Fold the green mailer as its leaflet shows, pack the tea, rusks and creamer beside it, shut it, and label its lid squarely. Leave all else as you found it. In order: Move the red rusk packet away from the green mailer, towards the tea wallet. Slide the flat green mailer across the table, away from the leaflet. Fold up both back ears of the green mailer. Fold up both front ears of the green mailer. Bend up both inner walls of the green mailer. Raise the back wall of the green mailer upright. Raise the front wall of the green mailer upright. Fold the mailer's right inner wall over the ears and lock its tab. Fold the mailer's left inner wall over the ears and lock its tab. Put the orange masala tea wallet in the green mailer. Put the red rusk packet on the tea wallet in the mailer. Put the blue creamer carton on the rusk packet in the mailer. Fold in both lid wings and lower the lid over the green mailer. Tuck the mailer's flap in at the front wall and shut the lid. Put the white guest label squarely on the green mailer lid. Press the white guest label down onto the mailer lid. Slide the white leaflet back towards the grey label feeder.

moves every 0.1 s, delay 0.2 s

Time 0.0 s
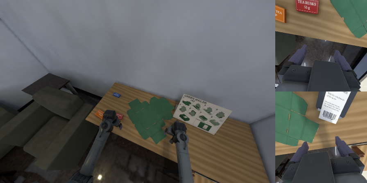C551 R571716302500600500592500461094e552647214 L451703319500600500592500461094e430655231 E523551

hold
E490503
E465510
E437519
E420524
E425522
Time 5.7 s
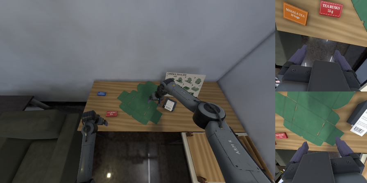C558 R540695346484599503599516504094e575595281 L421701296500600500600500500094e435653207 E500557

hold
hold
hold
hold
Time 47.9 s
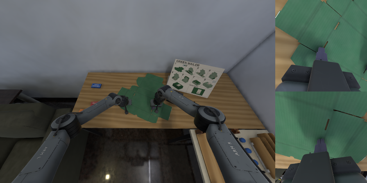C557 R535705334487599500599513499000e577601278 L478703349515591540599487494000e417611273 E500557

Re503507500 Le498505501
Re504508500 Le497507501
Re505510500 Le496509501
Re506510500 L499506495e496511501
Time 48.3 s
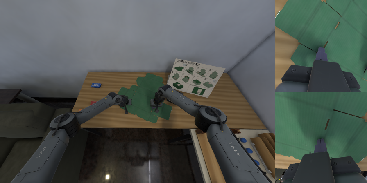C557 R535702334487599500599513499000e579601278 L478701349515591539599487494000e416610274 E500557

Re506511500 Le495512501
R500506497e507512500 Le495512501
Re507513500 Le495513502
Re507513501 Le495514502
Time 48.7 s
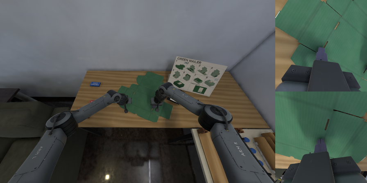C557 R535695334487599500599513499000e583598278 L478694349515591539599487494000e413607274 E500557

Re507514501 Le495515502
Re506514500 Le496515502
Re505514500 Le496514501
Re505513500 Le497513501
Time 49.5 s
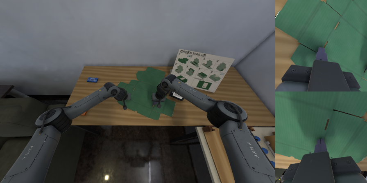C557 R535677334487599500599513499000e588590279 L478676348515591539599487494000e409600276 E500557

Re503512500 L500507497e498513502
Re502511500 Le499511501
R500507497e501509500 Le499509501
Re501508500 Le499508500
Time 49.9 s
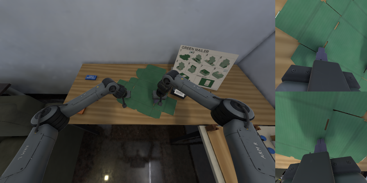C558 R535669334487599500599513499000e590586279 L478667348515591539599487493000e408596277 E500557

Re501507500 Le499508500
hold
hold
hold
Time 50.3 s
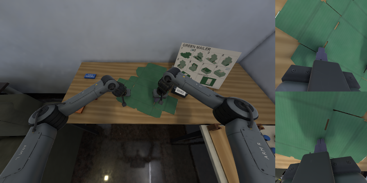C558 R535664334487599500599513499000e590583280 L478663348515591539599487494000e408594278 E500557

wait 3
R501507497 L501507497 B500499502
R503507496499501500500 L503507498499501500500 B500498505
R505507496499502500500 L505507498500502500500 B499497507
R506507495500502500500 L506507499500502500500 B499496509
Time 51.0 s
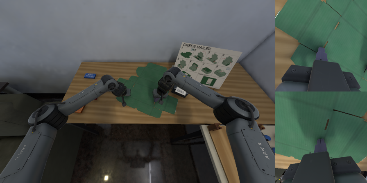C558 R535665334487599500599513499000e591583280 L478663349515591539599487493000e409594278 E500557

R507507494500502500500 L508508499499503501500 B499495512
R508507494499503500500 L509508499499503501500 B499494514
R509507493499503501500 L510507499499503500500 B499493516
R510507493500503501500 L511507499499504500500 B499493518
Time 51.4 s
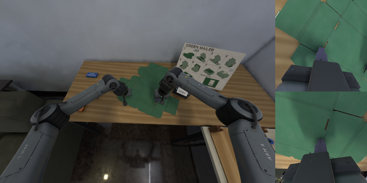C557 R538665333487599501599513495000e593583279 L482663350516591539599487490000e411594278 E500557

R511507492500504500500 L513507499499504501500 B499492519
R511507492499504500500 L513507499499504501500 B499491520
R511507491499504500500 L514507499499504500500 B499491521
R512507491500505500500 L514507499500505500500 B499491522
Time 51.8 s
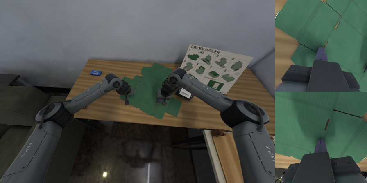C557 R542665332487599502599514490000e598584276 L487663351518591538598487484000e416594280 E500557

R512507491500505500500 L514507499500505501500 B499490523
R511507491499504500500 L514508499499504501500 B499490523
R511507491499504501500 L514508498499504501500 B499491523
R510507491500504501500 L513507498499505501500 B499491522
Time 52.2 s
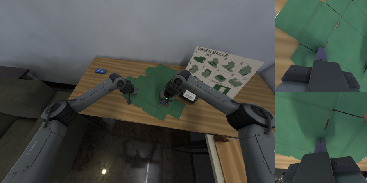C558 R548665329487599502598513483000e604584274 L494663352521591537597487477000e421593281 E500557

R509507491500504500500 L512507498499505501500 B499491521
R509507491500504500500 L511507498499504500500 B499491520
R508507492500504501500 L510507498499504500500 B499492519
R507507492500503501500 L509508497499503501500 B499493517
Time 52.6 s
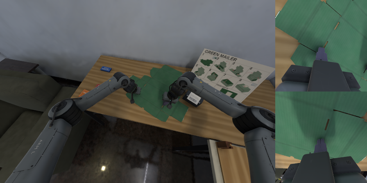C558 R553665326487599503596513477000e609585270 L501663353524591535595487471000e426593282 E500557

R506507493500503500500 L508508497500503501500 B499494515
R505507493499503500500 L506507497500503501500 B499495514
R503507494 L505508497499502501500 B499495511
R501507495500501501500 L502508497499502502500 B499496509
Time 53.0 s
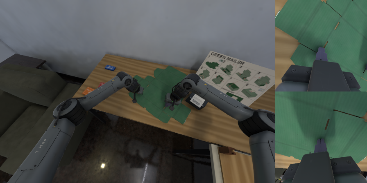C558 R556665324488599504595513472000e612585267 L506663353526590534593486466000e430593283 E500557

R501507495500501501500 L501508497 B500497506
B500499504
hold
L496507497
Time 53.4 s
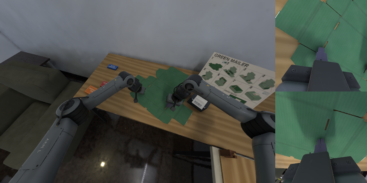C558 R558665322487599504594513470000e613585266 L508663353526591533592487464000e432592284 E500557

L496507497499500501500
hold
hold
R498501498500500500500 L498501498500500500500
hold
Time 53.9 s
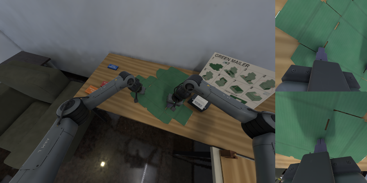C558 R558665322487599504594513470000e613585266 L508663353526591533592486464000e433592284 E500557

hold
hold
hold
hold
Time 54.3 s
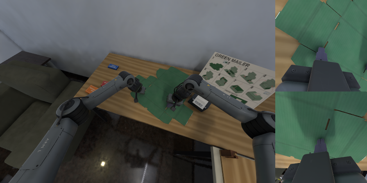C558 R558664322488599504594513470000e614585266 L508663353526591533592486464000e432592284 E500557

hold
hold
hold
hold
hold
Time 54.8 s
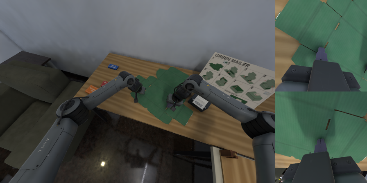C558 R558664322488599504594513470000e614585266 L508663353526591533592486464000e433592284 E500557

hold
hold
L500501500
hold
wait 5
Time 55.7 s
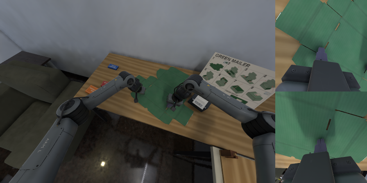C558 R558664322488599504594513470000e614585266 L508663353526591533592486464000e433592284 E500557

hold
hold
hold
hold
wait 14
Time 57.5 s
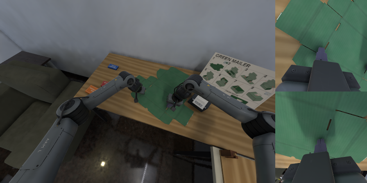C558 R558664322488599504594513470000e614585266 L508663353526591533592486464000e433592284 E500557

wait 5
R505488507500501500500e500487503
R511476515501502499506e500473506
R519476526503504497500e498467507
R527485531504506495507e495470508
R532490535505507494500e493480507
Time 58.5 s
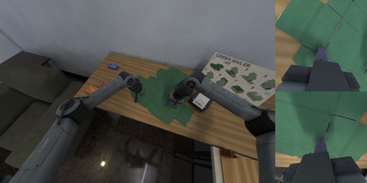C558 R562658327489599505594512468000e613575268 L508663353526591533592486464000e433592284 E500557

R535494537506507494500e492491507 L501499499
R536497536506507494500 L507489496499499500500
R536499533505507494500 L515479493497497499500
R535500528505507494500 L526483487495494497500
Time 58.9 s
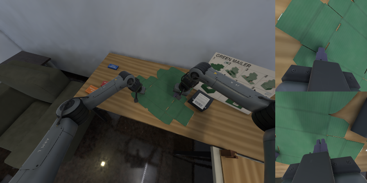C558 R576655343498599514591507458004e610571271 L509663352526591533592486464000e434592284 E500557

R534501523505507494504 L536490482493492496500
R534504517505506495500 L541497477491490495500
R535506513505506495500 L544500476491490495500
R534507510504506495500 L544501476491490495500
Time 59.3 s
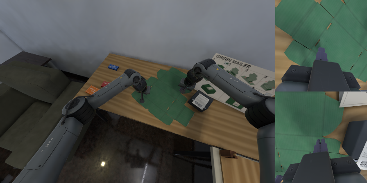C558 R592655354509598520586503449004e607571273 L521657346527592527595479475000e445591284 E500557

R533507509504505496500 L543501476491489495500
R532507508504505496500 L541502478491490495500
R531507506503505496500 L538504480492492495500
R518504504502502498500e501498499 L530507484494493496500
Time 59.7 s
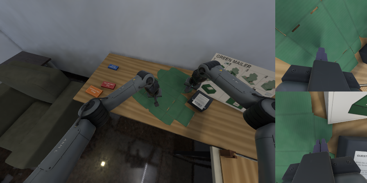C558 R607658359517595525582501442006e608574272 L541658335531593519595470495000e460592281 E500557

R505501502e501496500 L521511488496495498500
Re501499499 L513515493
L507516496
L503510498
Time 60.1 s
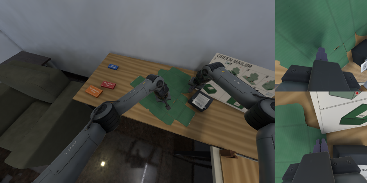C558 R614659361520594527580500440006e608572272 L553661329534593514594465506000e470592277 E500557

hold
L500503500
hold
hold
